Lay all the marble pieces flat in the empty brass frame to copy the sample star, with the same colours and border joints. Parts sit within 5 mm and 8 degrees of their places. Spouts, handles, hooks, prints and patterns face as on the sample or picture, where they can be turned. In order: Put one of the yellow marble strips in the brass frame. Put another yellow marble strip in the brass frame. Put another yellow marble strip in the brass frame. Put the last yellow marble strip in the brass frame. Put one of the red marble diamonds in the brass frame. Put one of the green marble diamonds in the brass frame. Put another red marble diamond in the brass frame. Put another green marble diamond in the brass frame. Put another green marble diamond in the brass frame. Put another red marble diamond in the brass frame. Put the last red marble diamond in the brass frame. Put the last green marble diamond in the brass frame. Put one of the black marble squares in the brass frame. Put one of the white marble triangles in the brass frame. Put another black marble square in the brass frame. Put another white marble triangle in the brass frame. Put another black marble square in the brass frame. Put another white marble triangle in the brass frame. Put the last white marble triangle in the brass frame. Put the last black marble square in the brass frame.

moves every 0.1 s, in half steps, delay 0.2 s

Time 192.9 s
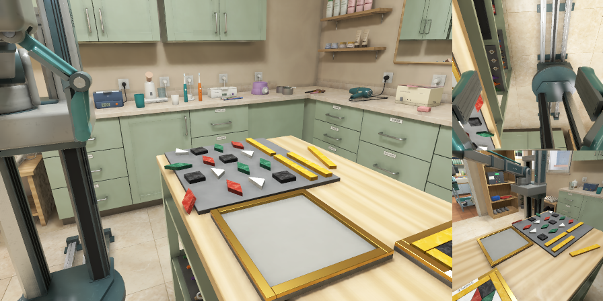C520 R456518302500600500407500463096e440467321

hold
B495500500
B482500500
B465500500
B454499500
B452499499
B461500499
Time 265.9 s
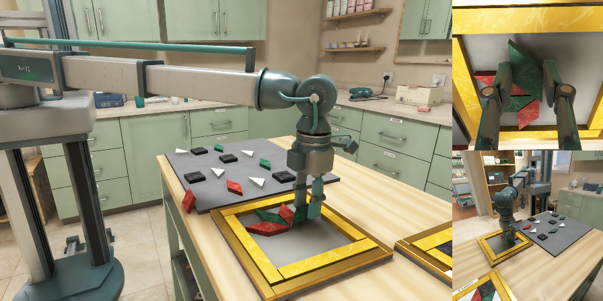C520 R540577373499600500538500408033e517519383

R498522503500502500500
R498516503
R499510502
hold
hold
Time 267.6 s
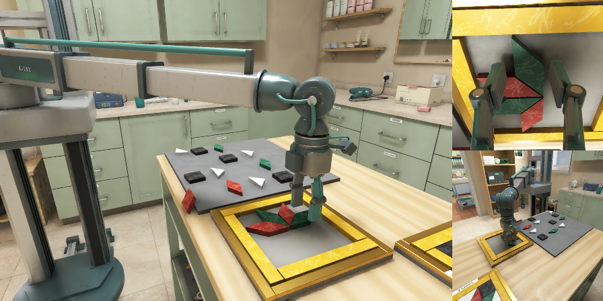C520 R539575376500600500536500407050e515515387

R449474624500538500500
R446488628502540501500
R447496630502540501500
R445498629502540501500
R447500630500540500500
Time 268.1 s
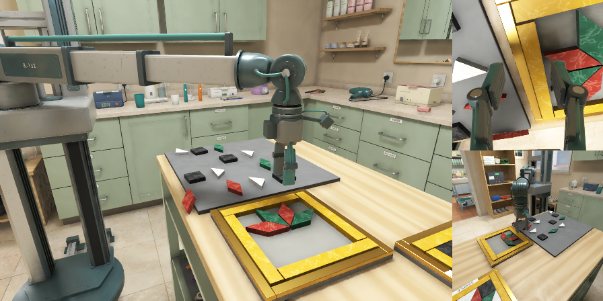C520 R529567399500600500513500401050e504510409

R445500629500540500500
R447500630500540500500
R447500630500538500500
R447500630500538500500
R445500629502540501500
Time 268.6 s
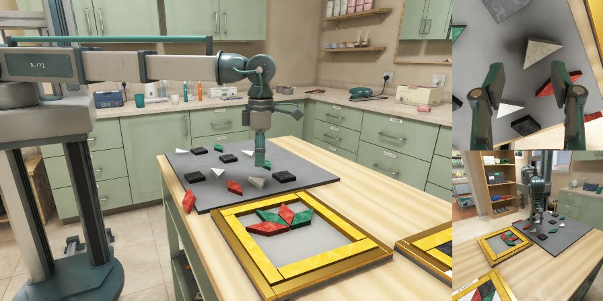C520 R519567422500600500488500401050e495510427

R445500629503540499500
R447498630503540499500
R447498630501540498500
R447498630500540500500
R447500630500540500500
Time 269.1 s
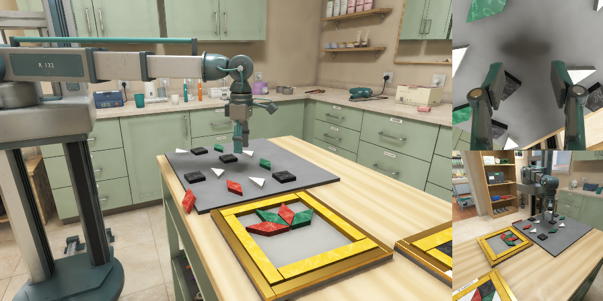C520 R507567451500600500459500409050e481509455

R445502629502538501500
R446504628502538501500
R450508623502534501500
R459516602500526500500
R469522576500516500500
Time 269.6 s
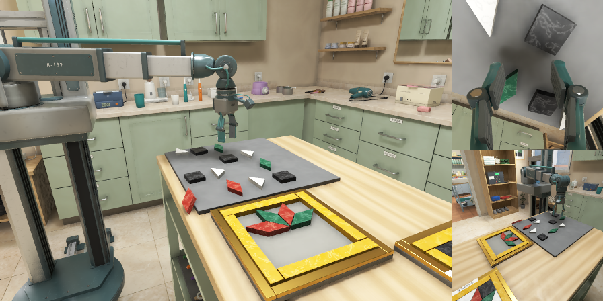C520 R497567477500600500436500423050e471510477

R482520541
R492512519
hold
hold
hold
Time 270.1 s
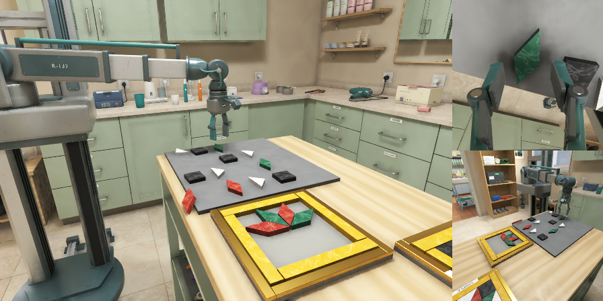C520 R492571489500600500429500430050e467512485

hold
R500512500
R499526502
R499542502
R499550502
R501546503
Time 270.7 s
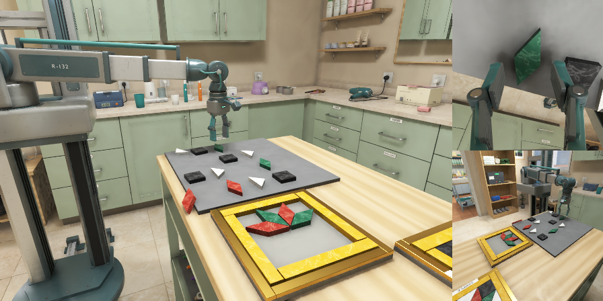C520 R492573489500600500429500430050e467515485

R501536503
R500520500
R500510500
hold
hold
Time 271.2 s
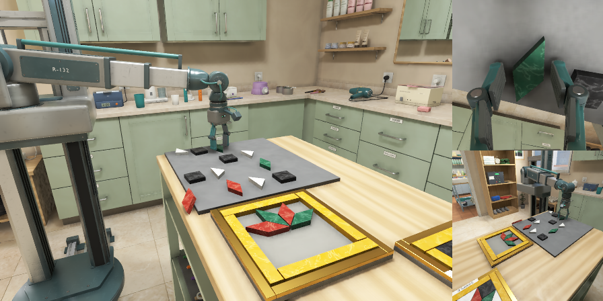C520 R492580489500600500429500430050e467521485

R500500500
hold
R500500500501500498476
hold
hold
hold
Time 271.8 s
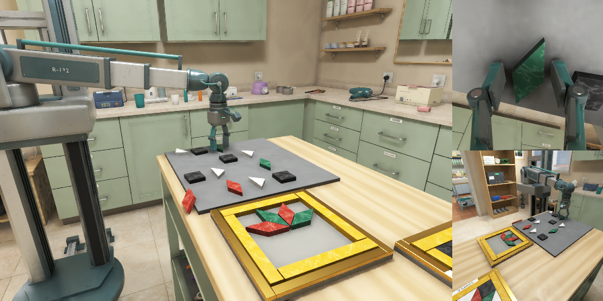C520 R492581489500600500429500430049e467521485

hold
hold
R500488500499500502491
R499466497
R505448474500504500500
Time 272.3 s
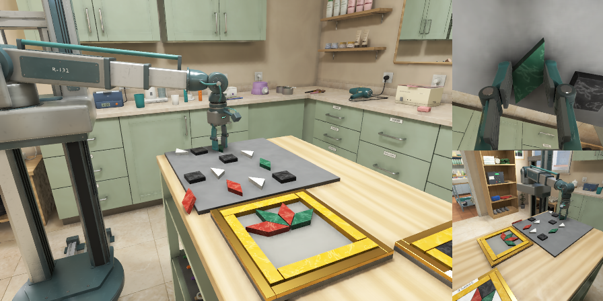C520 R492581489501600500429501430033e467521485

R513446434500510500500
R523458393500520500500
R529476366500530500500
R531488355500536500500
R531496352500538500500
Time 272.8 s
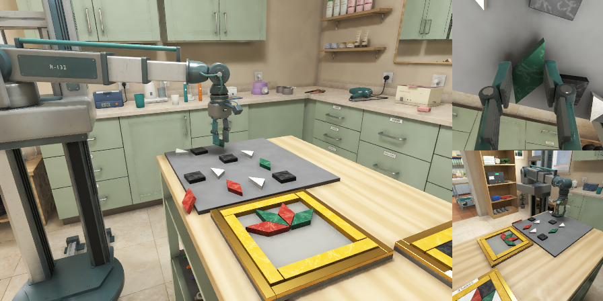C520 R494572476500600501423500436033e469513474

R531500352500540500500
R532502351500540500500
R532502351500540500500
R532500351500540500500
R531500352497540501500
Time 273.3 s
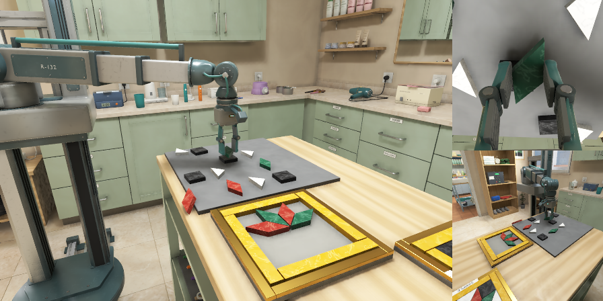C520 R500572450500600501410501457033e475513453

R531500352497540501500
R531500352497540501500
R531500352500540500500
R532500351500540500500
R532500351500540500500
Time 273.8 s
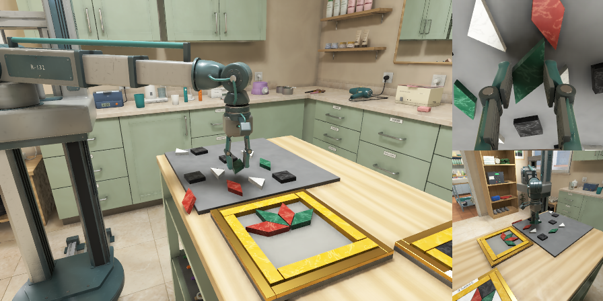C520 R507572420500600501401500483033e482513428

R532500351500540500500
R531500352498540499500
R531500352498540499500
R531500352498540499500
R532502351500540500500
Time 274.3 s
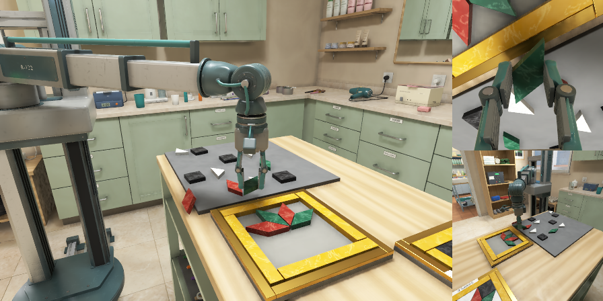C520 R513572390500600501401500511033e489513401

R531506352500538500500
R527514369500532500500
R523526397500522500500
R515528433
R508520467
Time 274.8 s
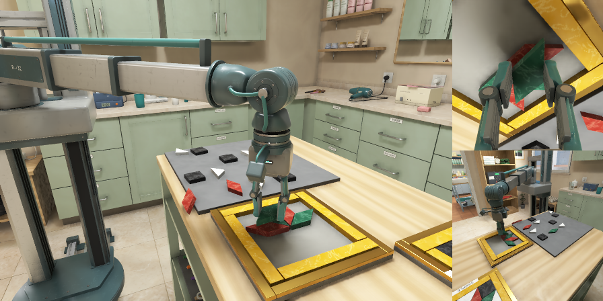C520 R520574360501600501407500537033e497515371

R502510487497502501500
hold
hold
R500500500500500500500
hold
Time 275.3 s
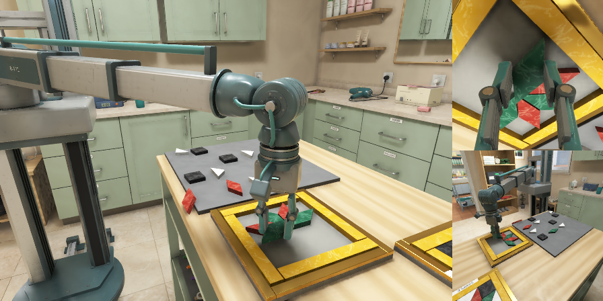C520 R521576355501600500408500540033e499518367

R503500499500500500500
R506500499497502501500
R506504499
R503506499
R500512500
R500516500
R499522502
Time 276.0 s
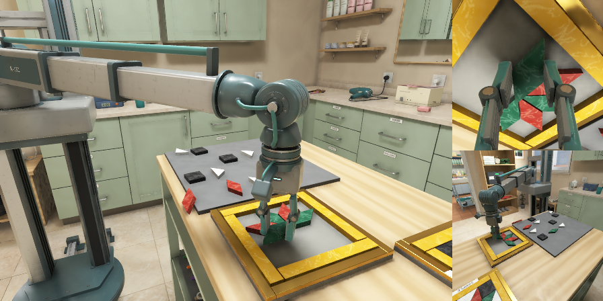C520 R521577355500600499409501540033e499518368

R499524502
R499518502
R499510502
hold
hold
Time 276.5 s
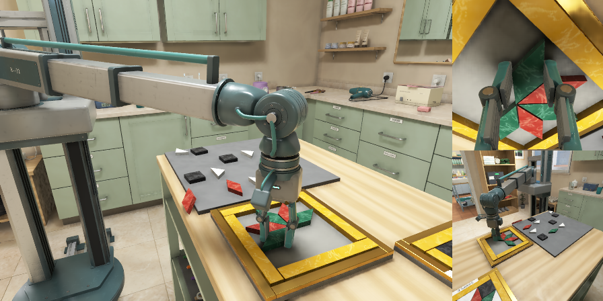C520 R521581355500600499409501540033e499522368

hold
R500500500500500500510
R500500500500500500506
hold
hold
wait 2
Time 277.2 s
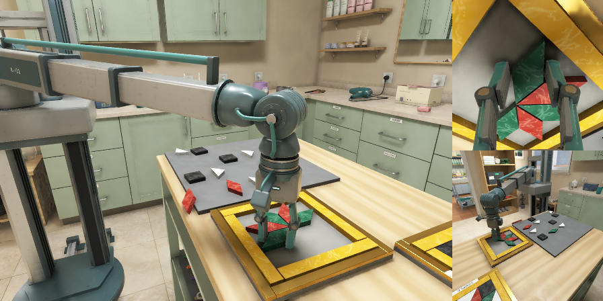C520 R521581355500600499409501540039e499522368

R499480502500498500503
R495460504501494503500
R486448510499480504500
R478452514498468506500
R475464517497456508500
R473474518494452508500
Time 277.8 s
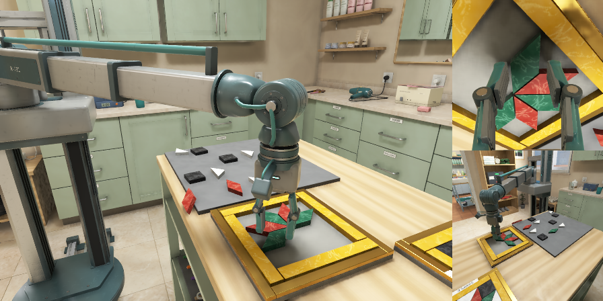C520 R520576356499600499406499535042e499518368

R473482518494450508500
R472486520494450508500
R472488517496450507500
R472490517494450506500
R472492517494450506500
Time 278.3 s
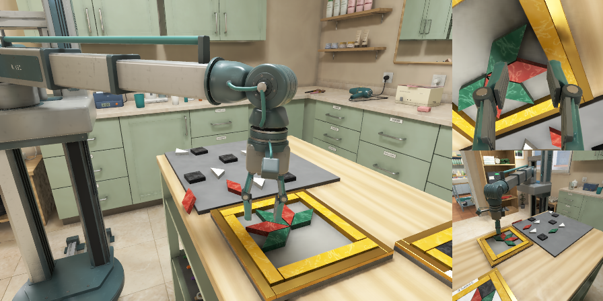C520 R514571360494600494400494499042e495513375

R471494519491450506500
R471494519491450506500
R471496519491450506500
R471496522492450504500
R472498520492450504500
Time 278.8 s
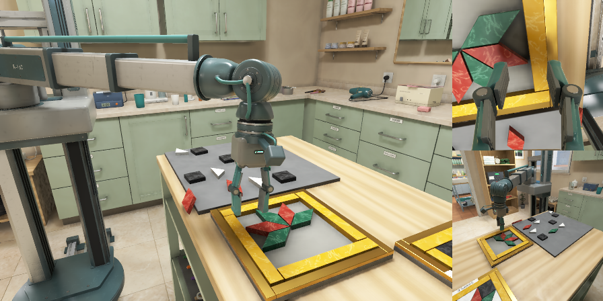C520 R508569364494599487407490466042e489512382

R472498520492450502500
R471498519492450502500
R471498519490450501500
R471498519490450501500
R472500520490450501500
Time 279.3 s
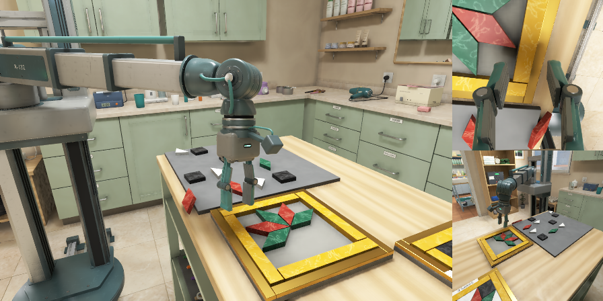C520 R503569367497598480422486439042e483512389

R471500519491450499500
R472500520491450499500
R471500522491450499500
R471500522492450497500
R471500522492450497500
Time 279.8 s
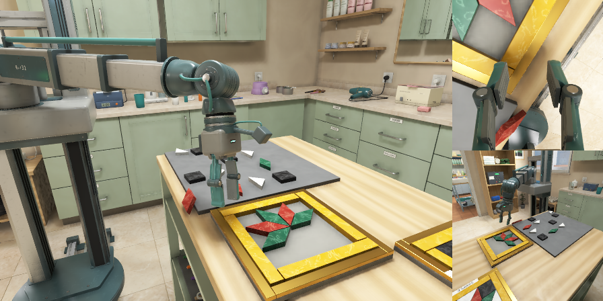C520 R497569371506596474447481417042e472512396

R472500520492450494500
R472500520492450494500
R472500520492450494500
R472500520493450496500
R472498520493450496500
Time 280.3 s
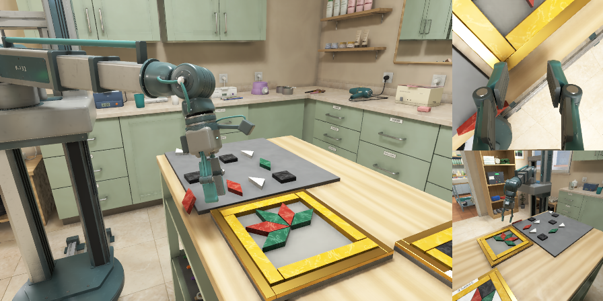C520 R491569376519594473481476405042e458513402

R472498520494450494500
R471498522494450491500
R471500522494450491500
R473500523496450492500
R473500523496450492500
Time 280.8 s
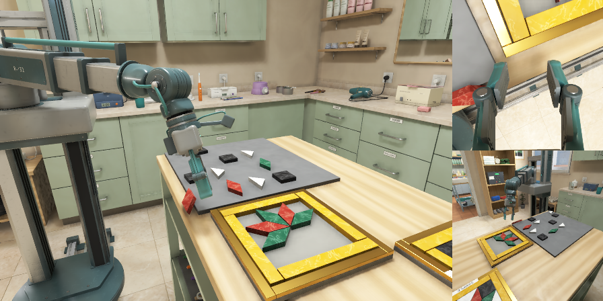C520 R485568380532592478514472405042e445514404

R473500523497450491500
R471500522497450491500
R471500522497450491500
R471500522498450492500
R471500522499450490500
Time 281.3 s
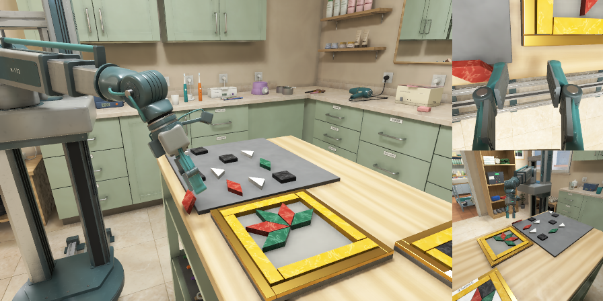C520 R480568384543589488544468416042e434515403

R473502523501450491500
R471502522501450491500
R471502522501450491500
R470504523501448491500
R470506523502450489500
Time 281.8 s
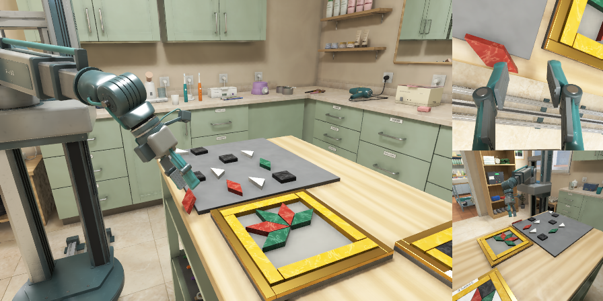C520 R475569388550587503565465433042e427516401

R469514525503456492500
R470520523503464492500
R479518517502476497500
hold
R496504502
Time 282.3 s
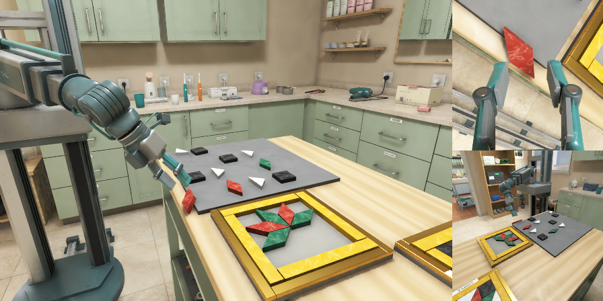C520 R468571393551583521581461456042e419520396

hold
hold
R506512502
R513524506497500501500
R522538510496502502500
R527546513
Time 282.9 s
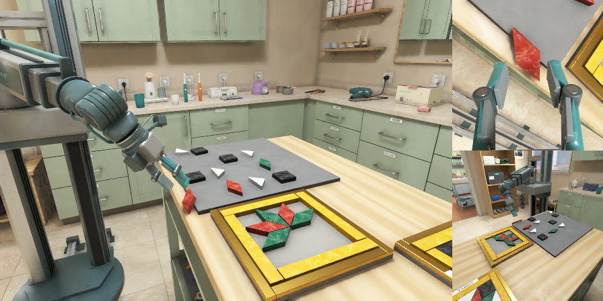C520 R468572394551583522582461458042e419521396

R526542512
R521534509
R511520505
hold
hold
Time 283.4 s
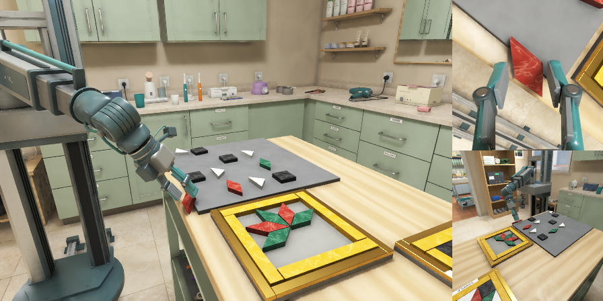C520 R473581396550584520582461458042e424528398

hold
R500500500500500500484
hold
hold
hold
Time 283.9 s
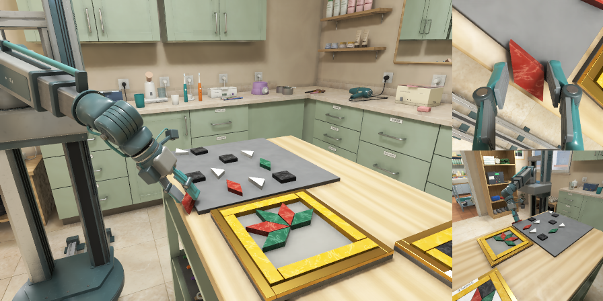C520 R473581396550584520582461458035e424528399

hold
hold
R500496500500500500491
R500476500
R504454498500502500500
R524440489498510503500
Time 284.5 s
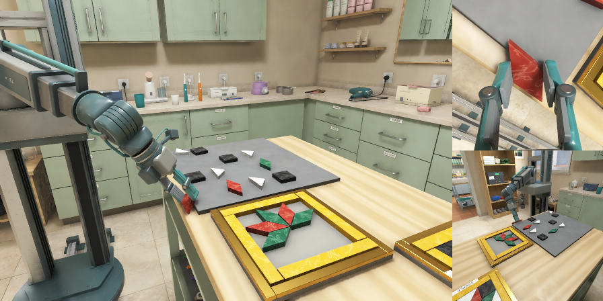C520 R473581396550584520582461458033e424528399

R546442478497520508500
R563458470495532511500
R570476467496540514500
R571490465496546514500
R570496467497546515500
